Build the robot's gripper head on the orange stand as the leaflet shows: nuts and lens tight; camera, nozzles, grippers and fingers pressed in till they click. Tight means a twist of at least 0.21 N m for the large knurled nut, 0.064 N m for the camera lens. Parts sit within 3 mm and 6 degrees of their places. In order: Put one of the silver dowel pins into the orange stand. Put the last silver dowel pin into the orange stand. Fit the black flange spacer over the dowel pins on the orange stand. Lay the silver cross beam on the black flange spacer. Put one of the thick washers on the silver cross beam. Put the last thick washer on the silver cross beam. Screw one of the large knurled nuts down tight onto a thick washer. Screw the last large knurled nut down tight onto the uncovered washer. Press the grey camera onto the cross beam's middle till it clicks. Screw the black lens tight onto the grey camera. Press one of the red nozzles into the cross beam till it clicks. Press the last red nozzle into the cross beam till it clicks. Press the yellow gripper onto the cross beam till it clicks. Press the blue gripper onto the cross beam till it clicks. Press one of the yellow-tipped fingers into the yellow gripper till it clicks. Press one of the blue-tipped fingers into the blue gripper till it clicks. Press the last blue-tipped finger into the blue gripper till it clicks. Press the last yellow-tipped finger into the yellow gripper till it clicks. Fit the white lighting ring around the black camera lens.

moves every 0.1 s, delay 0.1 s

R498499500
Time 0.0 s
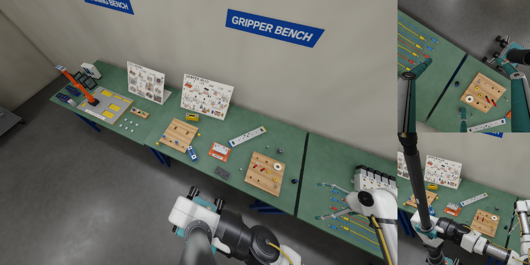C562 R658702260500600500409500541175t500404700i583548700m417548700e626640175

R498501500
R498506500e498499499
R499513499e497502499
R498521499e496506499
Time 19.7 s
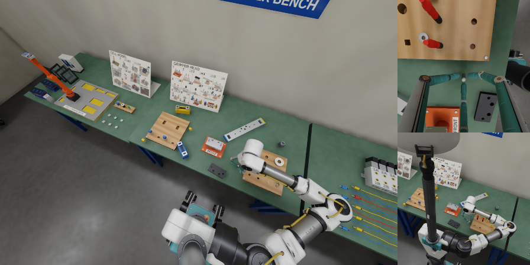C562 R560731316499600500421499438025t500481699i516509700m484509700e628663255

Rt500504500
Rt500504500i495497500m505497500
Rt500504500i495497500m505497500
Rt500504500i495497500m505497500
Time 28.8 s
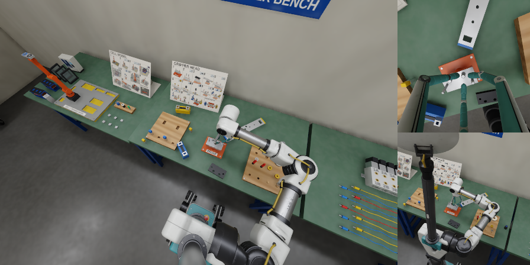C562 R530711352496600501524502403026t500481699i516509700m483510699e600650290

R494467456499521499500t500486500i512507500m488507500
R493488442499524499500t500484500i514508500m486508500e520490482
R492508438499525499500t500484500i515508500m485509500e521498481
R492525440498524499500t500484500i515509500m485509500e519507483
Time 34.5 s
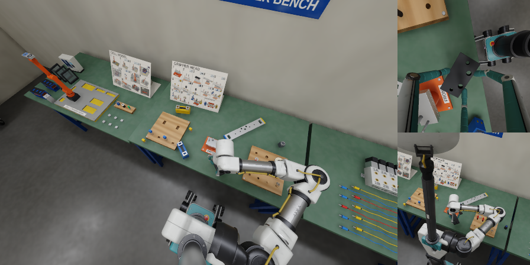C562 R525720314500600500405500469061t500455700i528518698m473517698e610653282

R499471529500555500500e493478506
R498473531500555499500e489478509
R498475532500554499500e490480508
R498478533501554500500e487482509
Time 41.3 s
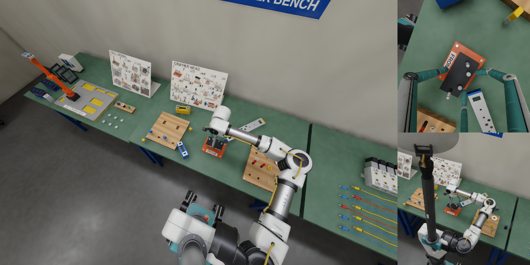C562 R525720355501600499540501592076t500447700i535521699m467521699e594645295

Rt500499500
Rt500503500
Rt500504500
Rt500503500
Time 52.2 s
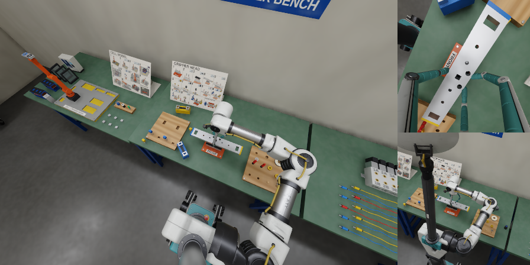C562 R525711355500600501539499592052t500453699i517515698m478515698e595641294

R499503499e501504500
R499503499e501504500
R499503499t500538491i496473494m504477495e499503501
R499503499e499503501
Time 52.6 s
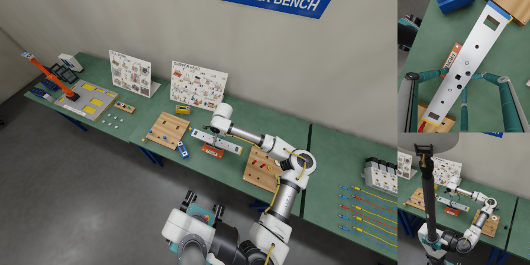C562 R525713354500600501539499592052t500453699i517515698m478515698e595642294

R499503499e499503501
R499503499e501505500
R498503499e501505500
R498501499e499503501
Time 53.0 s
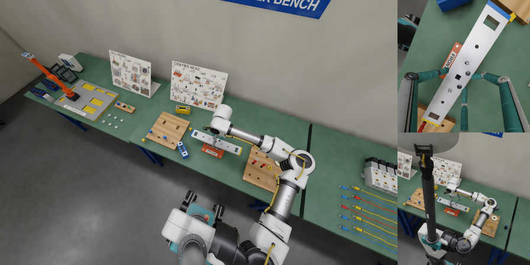C562 R525715354500600501539499592052t500453699i518515698m478515698e595643294

R498500500e500502500
R498499499
R499499499
R499499499
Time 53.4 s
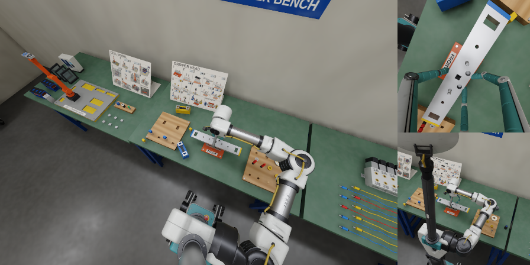C562 R525716355500600501539499592052t500453699i518515698m478515698e595644294

hold
hold
R499497499
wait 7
R499499499t500527495i496482496m504486497
Rt500508499i499495499m501495499
Rt500499500i501500500m499500500
Rt500499500i502500500m498500500
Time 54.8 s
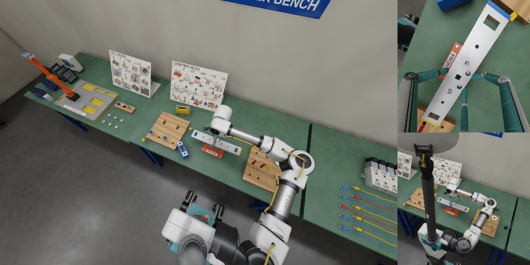C562 R525716355500600501539499592053t500452699i518516698m478516698e595644294

Rt500499500i502500500m498500500
Rt500499500i503500500m497500500
Rt500495500i509503500m491503500
Rt500488500i523508501m477510501
Ri527511501m477510501
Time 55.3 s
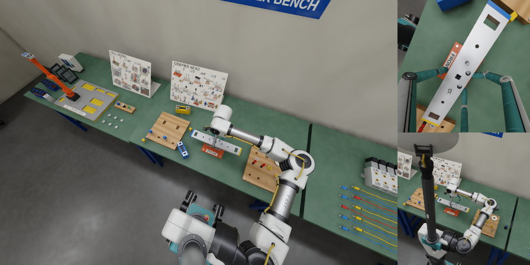C562 R525716355500600501539499592067t500446699i525519698m471518698e595644294

Rt500496500i517507501m487506501
Rt500502500i505502500
Rt500504500
Rt500504500m501500500
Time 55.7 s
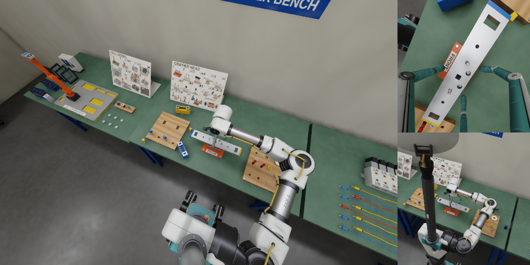C562 R525716355500600501539499592099t500440699i546527699m453527699e595644294

Rt500504500
Rt500504500
Rt500503500
R499496499
R499487499
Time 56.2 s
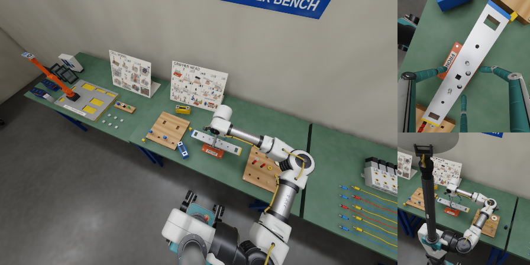C562 R525716355500600501539499592094t500446699i546527699m454527699e595644294

R504477497t500504500i497498500m503498500
R519470492500498500500t500509500i492495500m508495500
R536468485500497500500t500512500i490493500m511494500
R553469478500496500500t500512500i490494500m510494500
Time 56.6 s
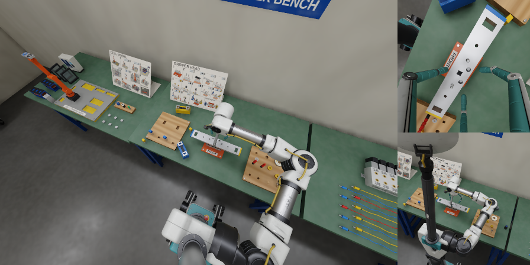C562 R528710354500600501538499592086t500451699i542525699m457525699e597641292

R562472474500496499500t500512500i490494500m510494500e543488459
R567476472499496499500t500511500i490494500m510494500
R569482472499496499500t500511500i490494500m510494500
R569490471499496500500t500510500i490494500m510494500
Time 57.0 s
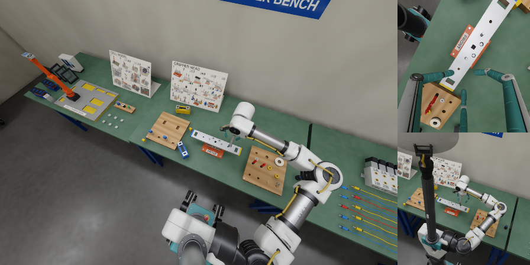C562 R549700346500600502534498594054t500467699i529517699m471517699e612638279

R569498472499496500500t500507499i491495498m509495498
R566510472499496499500t500500501i499500500m501500500e532512450
R561521475499496499500t500501500i498499500m502499500e527515453
R550533479499496499500t500511497i487492496m513492496e521519460
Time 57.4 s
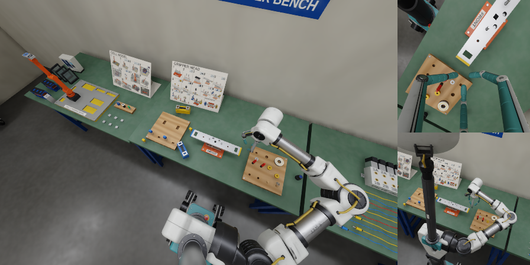C562 R574699336500600501529499596032t500477699i519511698m481511698e625640261

R539540484499496499500t500502500i500500501m500500501e516520467
R526543488499496499500t500505499i495497499m505497499
R516543492t500494502i508504503m492504503
R509538495500498500500
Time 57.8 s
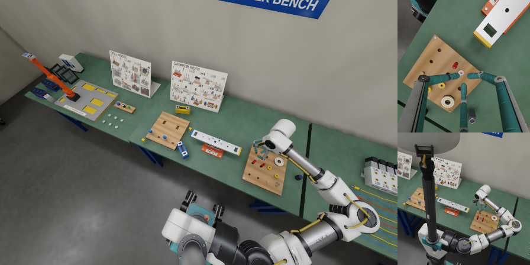C562 R589713330500600500524500597023t500481698i515509698m485509698e631646249

R505533497500498500500t500496501
R502526498
R500520499
R499511500
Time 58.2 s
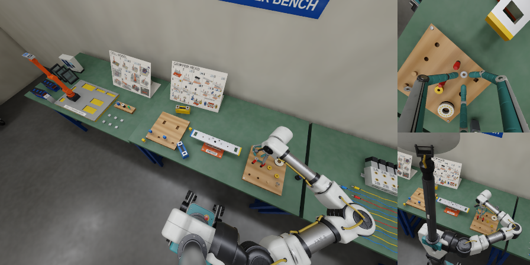C562 R592724329500600499522501598032t500478699i519511700m481511700e632653246

hold
hold
hold
R499503499
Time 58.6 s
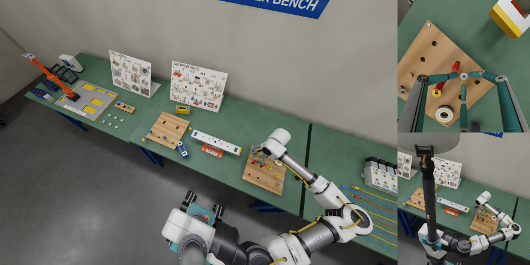C562 R592729329500600500521500598032t500478699i519511700m480511700e632654246

R499507499
R499510499
R499508500t500502500i497499500m503499500
R498505500t500504500i495498500m505498500
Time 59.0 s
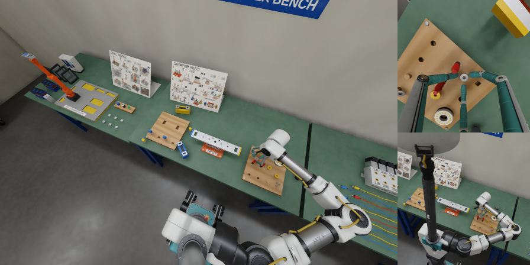C562 R592731329500600499521501598032t500478699i519511700m481511700e632655246

Rt500504500i495498500m505498500
Rt500504500i495497500m505497500
Rt500504500i495497500m505497500
Rt500504500i495497500m505497500
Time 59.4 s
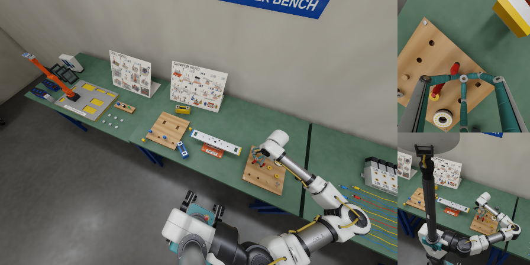C562 R592732329500600500521500598021t500483699i514508700m486508700e632656246

R499500499t500504501i499500500m501500500
Rt500503499i494497498m506497498
Rt500506498i490494496m510494496
Rt500507497i488493496m512493496
R499500499m510494497
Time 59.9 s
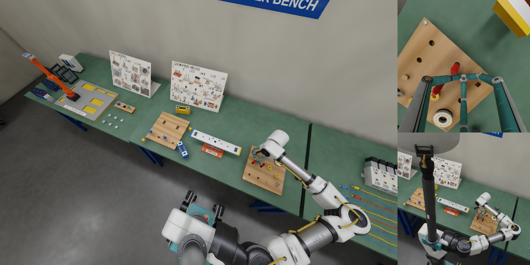C562 R592732329500600500521500598010t500488699i510506699m490505699e632656246

Rt500506498i490494497m510495497
Rt500507498i489494496m511494496
Rt500508497i487493495m513493495
R499500499t500509497i486492495m514492495
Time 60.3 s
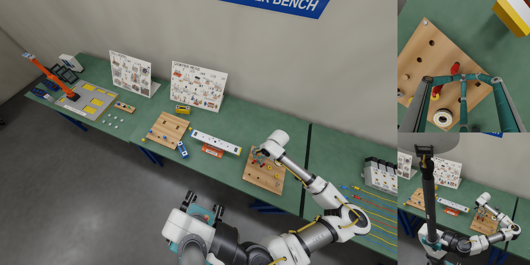C562 R592732329500600500521500598010t500488699i510505699m490505699e632656246

R499496499t500511497i484491494m515491494
R498490499t500512496i483491493m517491493
R498483500t500513495i481490492m518490492
R496477500t500514495i480489491m519489491
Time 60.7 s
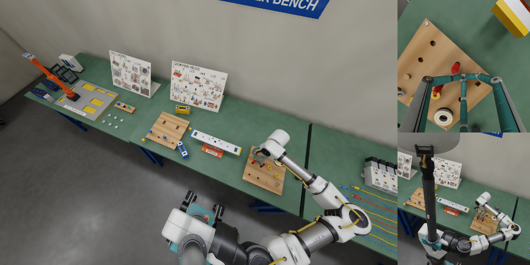C562 R592731329500600500521500598010t500488699i510505699m491505699e632655246

R493474501t500515494i479488490m520488490e500487501
R489471503t500516494i477487489m522487490
R485470504
R479469506
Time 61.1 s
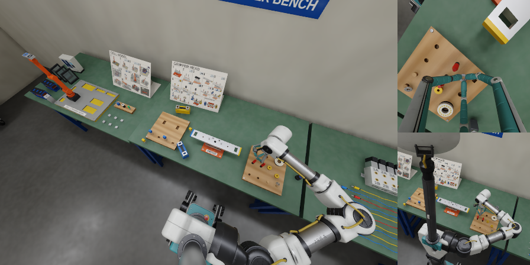C562 R590721329500600500521500598010t500488698i510505699m491506699e632651247

R472471508
R466471510
R460474512500501500500
R455476514
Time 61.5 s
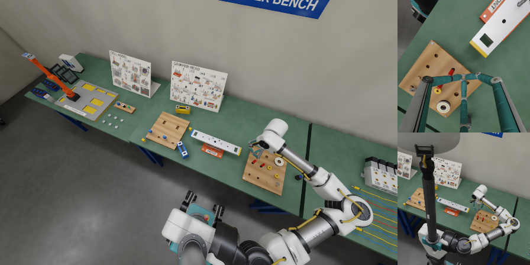C562 R580711333500600500521500598010t500488698i510505699m491506699e629647254

R450480515e481487533
R448483516
R448487516
R451490515500501500500
